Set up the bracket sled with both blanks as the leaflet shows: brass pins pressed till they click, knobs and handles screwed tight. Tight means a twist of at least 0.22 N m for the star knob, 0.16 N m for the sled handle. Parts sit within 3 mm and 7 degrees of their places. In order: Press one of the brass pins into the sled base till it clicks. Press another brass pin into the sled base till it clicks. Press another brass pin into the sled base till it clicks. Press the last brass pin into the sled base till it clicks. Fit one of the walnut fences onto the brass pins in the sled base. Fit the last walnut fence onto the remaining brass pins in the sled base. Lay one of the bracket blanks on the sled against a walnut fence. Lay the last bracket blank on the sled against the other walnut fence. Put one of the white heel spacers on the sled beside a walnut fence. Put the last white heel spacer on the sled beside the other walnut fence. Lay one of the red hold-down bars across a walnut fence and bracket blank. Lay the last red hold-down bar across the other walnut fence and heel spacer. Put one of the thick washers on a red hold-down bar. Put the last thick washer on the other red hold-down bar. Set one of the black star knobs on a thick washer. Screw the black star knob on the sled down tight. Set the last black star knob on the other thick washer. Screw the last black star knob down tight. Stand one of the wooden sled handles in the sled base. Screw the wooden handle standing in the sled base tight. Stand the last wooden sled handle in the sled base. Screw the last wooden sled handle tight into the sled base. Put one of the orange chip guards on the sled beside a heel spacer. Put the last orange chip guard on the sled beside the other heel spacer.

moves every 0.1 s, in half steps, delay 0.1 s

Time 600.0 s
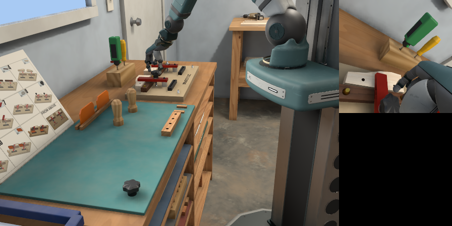C523 R482600597500600500430500571032t515515624i515580625m506543574e549481537

R507474504
hold
hold
hold
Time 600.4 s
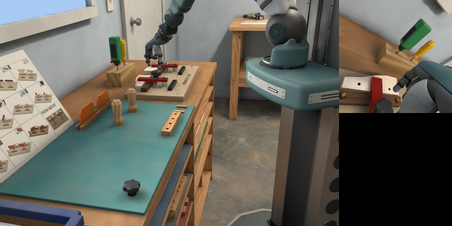C523 R482594597500600500430500571032t515515624i515580625m506543574e552478535

hold
R488498479501492502500t500498500i500502500
R463498450500484500500
R452498432500482500500
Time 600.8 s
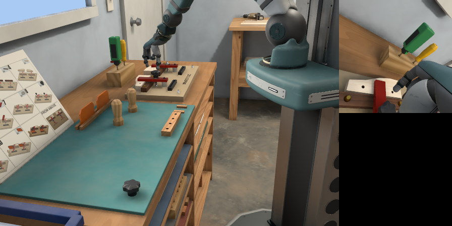C523 R480594595499600500428499570032t515514624i515580625m506543574e551478534

R447496421500480500500
R447496415500478500500
R449496413500478500500
R452498410498480501500
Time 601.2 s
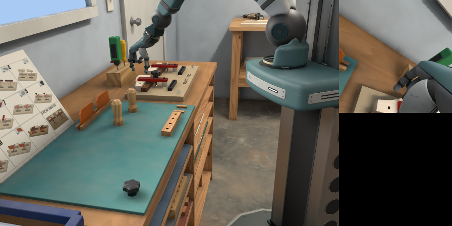C523 R466593576500600501417500556035t515513624i515581625m506543574e547478528

R453498405499480502500
R458498402501478502500
R461498399500478500500
R465498398498480501500
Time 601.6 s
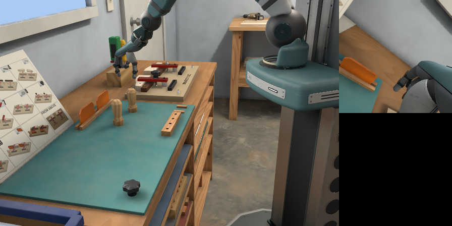C523 R455593556500600501409500542035t515513624i515581625m506543574e543477520

R469498397498480501500
R473498395500478500500
R476498392500478500500
R482500391498480501500
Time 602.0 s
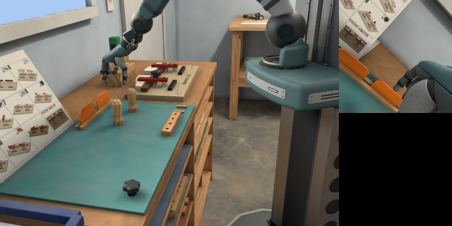C523 R448592534500600501404500527035t515513624i515581625m506543574e540477512

R485500388498480501500
R490500389500478500500
R496500391500478500500
R501500392498478501500
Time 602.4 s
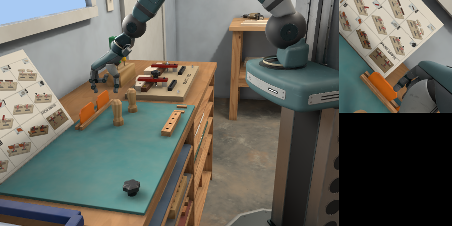C523 R444592513500600501401500513035t515513624i515581625m506543574e538477504

R504498395498480501500
R508498396498478501500
R514500394498478501500
R518502393498478501500
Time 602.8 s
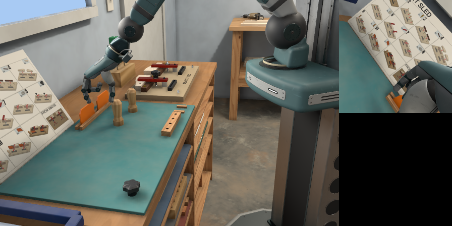C523 R444592490500600501400500497035t515513624i515581625m506543574e538476496

R522502394498478501500
R527506395498478501500
R529508394498478501500
R533512395498480501500
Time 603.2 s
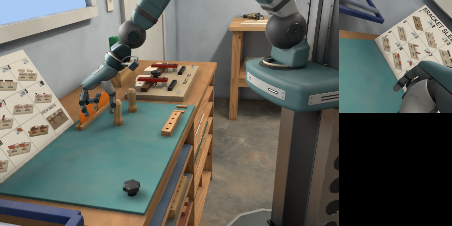C523 R448593464500600501402500479035t515513624i515581625m506543574e540476488

R539516396498480501500
R544520398500478500500
R547524400500478500500
R549528401500480500500
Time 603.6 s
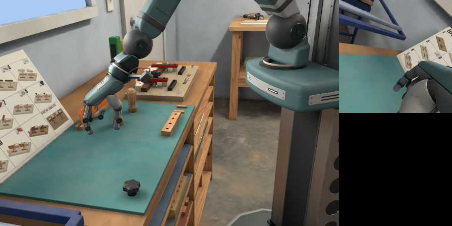C523 R455596445500600501406500465035t515513624i515581625m506543574e540477479

R554530402500480500500
R558532405498480501500
R561532408498480501500
R560530417500482500500
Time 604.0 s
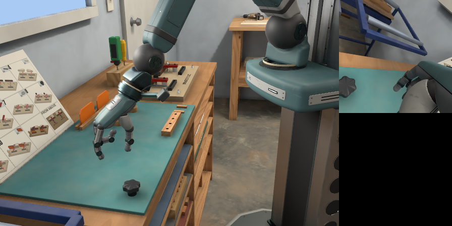C523 R465602425500600501413500451035t515513624i515581625m506543574e540481470

R555526429500484500500
R546520443498488501500
R538516456498492501500
R525508472500496500500
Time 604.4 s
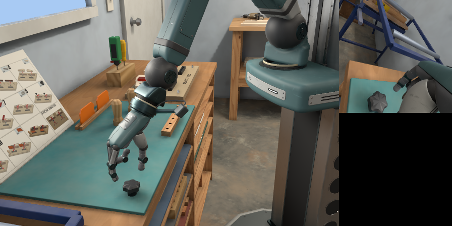C523 R474608411499600500420500440035t515513624i515581625m506543574e541484462

hold
hold
hold
hold
R503518495
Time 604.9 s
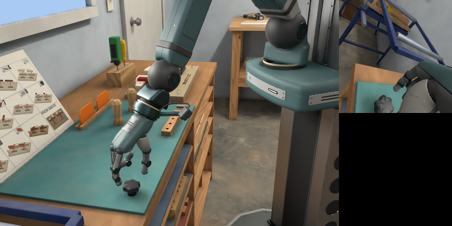C523 R477609408500600500421500439035t515513624i515581625m506543574e542484461

R499534496500502500500
R501536496
R505528495
R507516496
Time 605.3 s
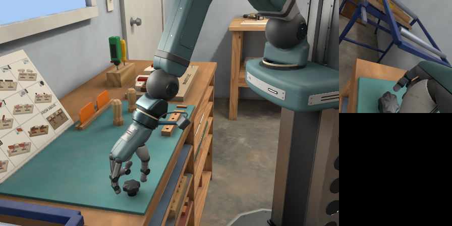C523 R476614408500600500420500439035t515513624i515581625m506543574e539488459

hold
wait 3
Rt500505500i500495500
hold
Rt500505500i500495500
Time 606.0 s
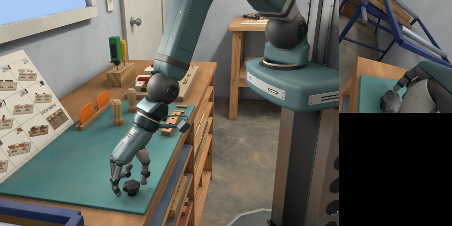C523 R476616408500600500420500439034t515513624i515581625m506543574e538489458

Rt500504500i500495500
Rt500504500i500495500
Rt500504500i500495500
Rt500504500i500495500
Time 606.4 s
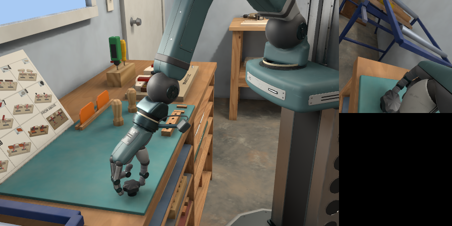C523 R476616408500600500420500439025t515519624i516574625m506543574e538489458

Rt500504500i500495500
Rt500501500i500499500
Rt500506499i500494499m500500499
Rt501512497i501488497m500500497
Rt501516496i502484496
Rm500500497
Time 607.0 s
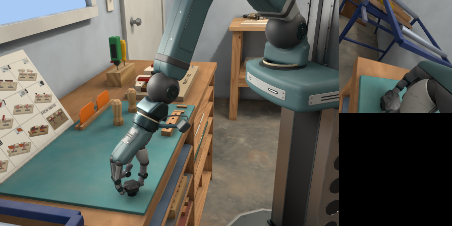C523 R476616408500600500420500439020t515522624i515571626m506543573e538489458

Rt501516497i502483496m500500497
Rm500500497
Rm500500497
Rt501516496m500500497
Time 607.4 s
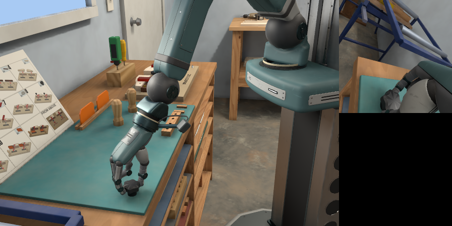C523 R476616408500600500420500439019t515523624i516570625m506543569e538489458

hold
Ri502484496m500500497
R502484499
R495454505500504500500
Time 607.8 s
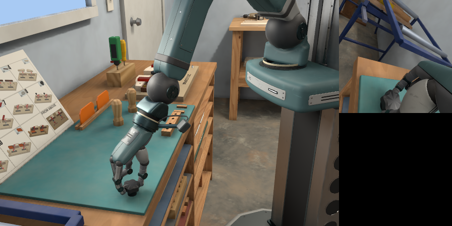C523 R476616408500600500420500439019t515523624i516570625m506543565e538489458

R481434520500508500500m500501498
R461432538500512500500
R448438552500516500500
R444444561500518500500
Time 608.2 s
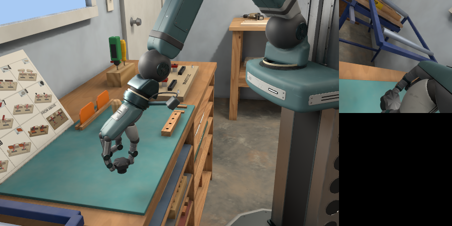C523 R468602415500600500416500445019t515523624i516570625m506544563e541482465

R444446568500518500500
R445448571500518500500
R448450573502518499500
R451450576502518499500
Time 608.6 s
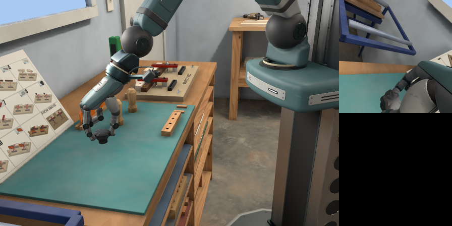C523 R456591430500600499409500458019t515523624i516570625m506544563e542478474

R452448580501518502500
R454450581501518502500
R455452585500518500500
R458452589500518500500
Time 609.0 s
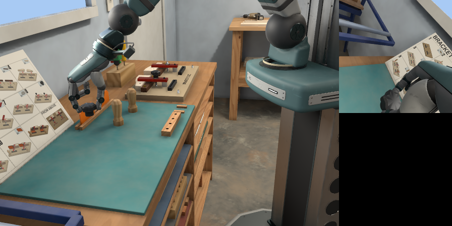C523 R445579447500600499404500470019t515523624i516570625m506544563e544475482

R461456592500518500500
R462460596500518500500
R466466601500518500500
R469472604500518500500
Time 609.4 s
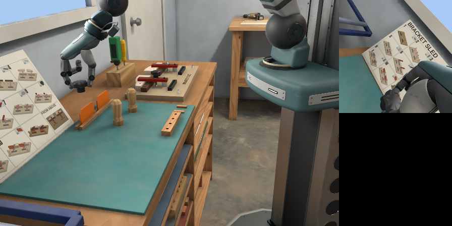C523 R437570467501600499401500484019t515523624i516570625m506544563e544473488

R472478608500518500500
R474484609500518500500
R479490612500518500500
R484494614501518502500
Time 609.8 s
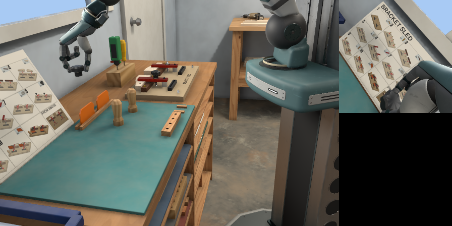C523 R430565489501600499400501499019t515523624i516570625m506544563e543473495

R489498615501518502500
R491500617500520500500
R496500618500520500500
R500500618501518502500
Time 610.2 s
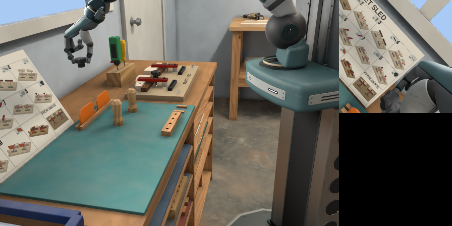C523 R428565509501600499401501512019t515523624i516570625m506544563e540475502

R506500619501518502500
R510500618500518500500
R515500618500518500500
R519502619498518501500
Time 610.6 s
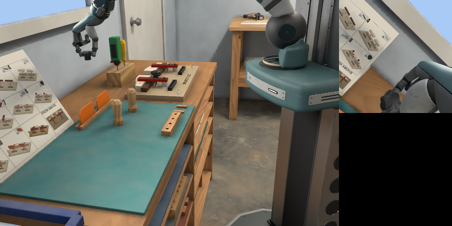C523 R428565535501600499404501528019t515523624i516570625m506544563e539477510

R523500618499518502500
R527500619501518502500
R533500617500516500500
R537500616500516500500
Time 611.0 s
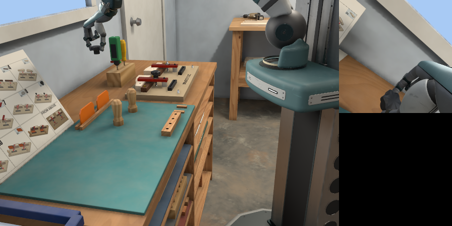C523 R431565555500600499408500540019t515523624i516570625m506544563e539479518

R541500615501518502500
R544500612499518502500
R547500607500516500500
R550498604500516500500
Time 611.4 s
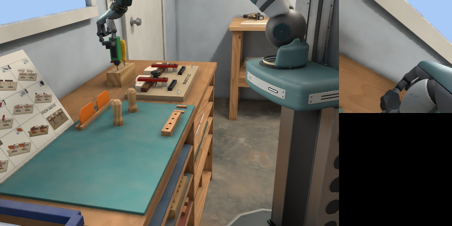C523 R439565581500600498416501554019t515523624i516570625m506544563e540481526

R553498599501518502500
R557498598501518502500
R561500599500516500500
R563500599500516500500
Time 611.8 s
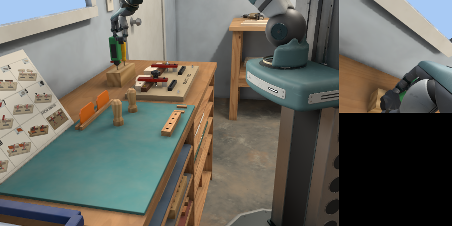C523 R449565602499600498424501565019t515523624i516570625m506544563e542483533

R568500595501516502500
R572500592501516502500
R573500592501516502500
R577500591501516502500
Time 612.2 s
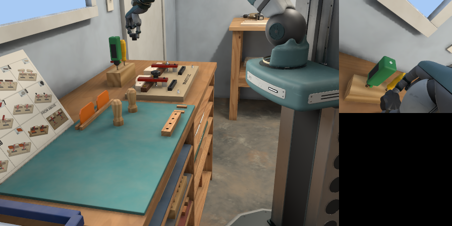C523 R461565621499600498433501574019t515523624i516570625m506544563e546486541

R581502587500516500500
R584500584499516502500
R587504581501518502500
R589510579501516502500
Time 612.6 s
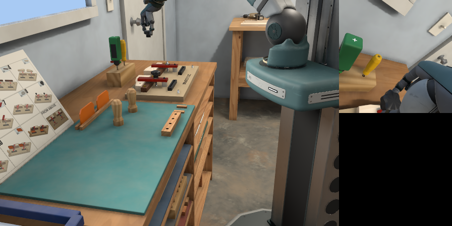C523 R476565639499600499443500582019t515523624i516570625m506544563e550488548

R588524575500514500500
R586540569501514502500
R573562554501512502500
R555582534
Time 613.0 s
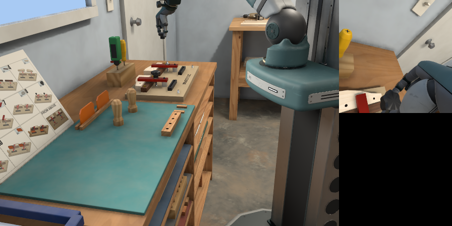C523 R490570652498600499452500588019t515523624i516570625m506544563e555493555

R534590517500502500500
R521588509
R516572504501500502500
R515558502
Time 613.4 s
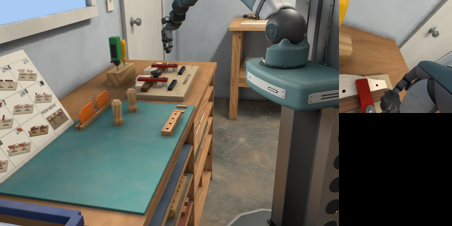C523 R496591657499600499455501589019t515523624i516570625m506544563e555500561

R513536503
R513516503
hold
hold
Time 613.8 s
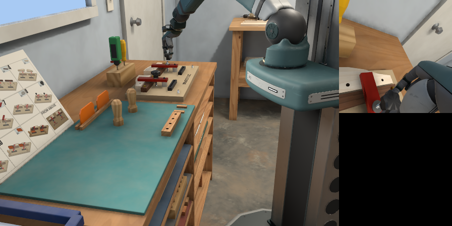C523 R496598657498600499455500590019t515523624i516570625m506544563e554504563

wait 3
R513500503
hold
hold
R508504498502496501500
R503508495502494501500
hold
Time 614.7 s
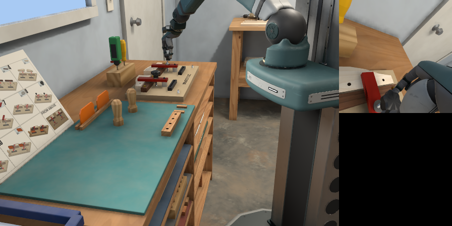C523 R496598656499600500454499589019t515523624i516570625m506544563e554503563

R509502502500498500500
hold
hold
R513504503
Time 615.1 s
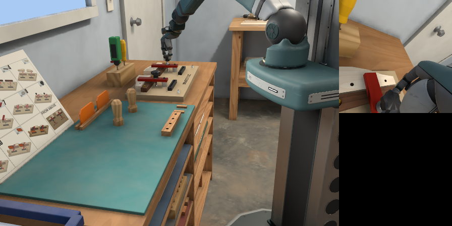C523 R495599655499600500453499588019t515523624i516570625m506544563e553504563

R512508505499500502500
hold
hold
R511500503
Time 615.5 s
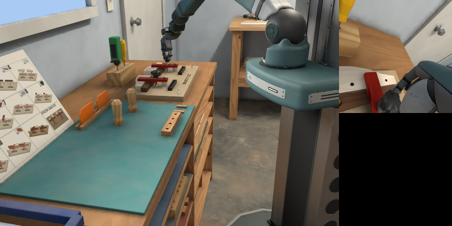C523 R495600656499600500454499589019t515523624i516570625m506544563e553505563

R511500501
hold
R513500501
R515500500
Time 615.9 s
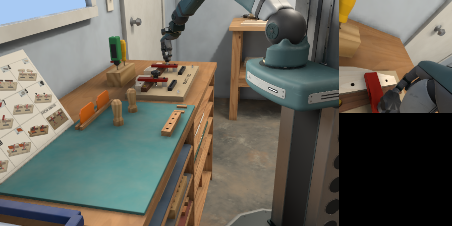C523 R495600656499600500454499589019t515523624i516570625m506544563e553505563

Rt503516497
R515500502501500502500
R514502504
R514502506
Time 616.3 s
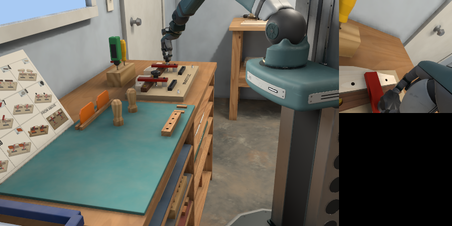C523 R495600655498600501454499589019t516523624i516570625m506544563e553504563

hold
R512502505
R510502506
Rt500516496
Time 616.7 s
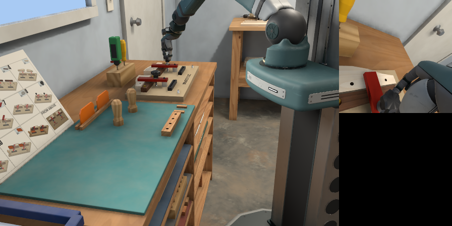C523 R495600656498600501454499589020t517523625i516570625m506544563e553504563

R509502504
R511500501
hold
R513502501
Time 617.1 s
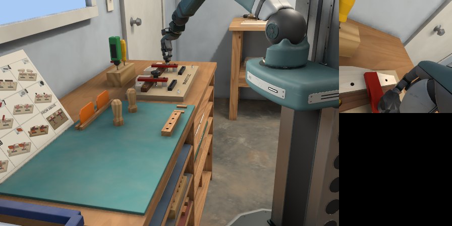C523 R495600656498600501454499589019t516523624i516570626m506544563e553505563

hold
R513502503
hold
hold
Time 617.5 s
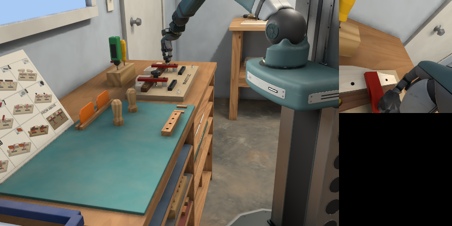C523 R495601656498600501454499589019t516523624i516570626m506544563e553505563

hold
R511502501
R511506501
R511506501498498501500
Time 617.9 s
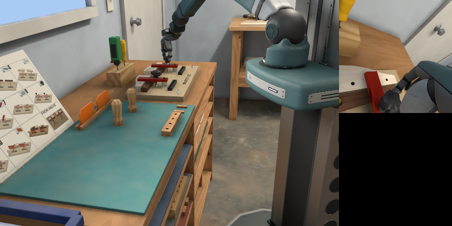C523 R495601656498600501454499589019t515523624i516570626m506544563e553505563

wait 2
Rt501515497i502485497m500500501
Rt500501499i500499499m500500502
Rt500495500i501505500m500500503
Rt495496500i505504500
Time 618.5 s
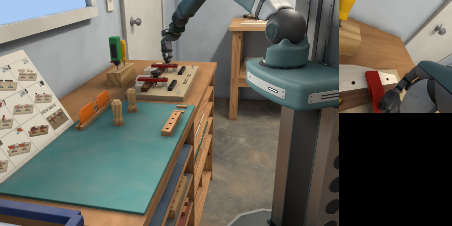C523 R495601656499600500454499589019t515524624i515571626m506544563e553505563

Rt488499500i513500500m500500502
Rt482506500i517494500m500500502
Rt483509500i515491500
Rt492511500i507490500m500500502
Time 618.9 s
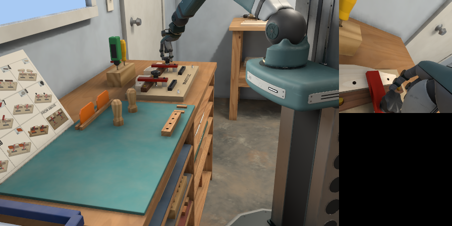C523 R495602655499600500453499589023t504521624i527573626m506544567e553505563

Rt503514500i498487498
Rt512517499i492484496
Rt516512500i492487496m500500501
Ri492488497
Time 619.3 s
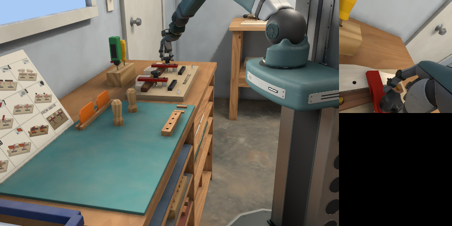C523 R495602655499600500453499589007t496531625i533562625m506544569e553505563

Rt515510499i492489496
Rt515512498i491489496
Rt515513497i490488495
Rt516514496i490488495m500500501
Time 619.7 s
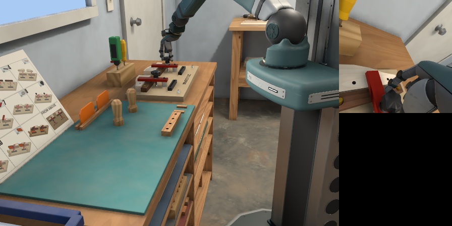C523 R495601655499600500453499589011t500528625i531563626m506544569e553505563

Rt516516495i491487495
Rt515517495i492485495
Rt513518494i494484495
Rt506500499i495501500
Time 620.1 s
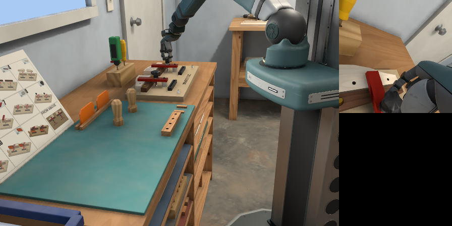C523 R495602656499600500453499588018t511524625i520570626m506544570e553505563

Rt503498499i497503500
Rt501496500i499504500
Rt498497500i501503500
Rt490499500i509500500
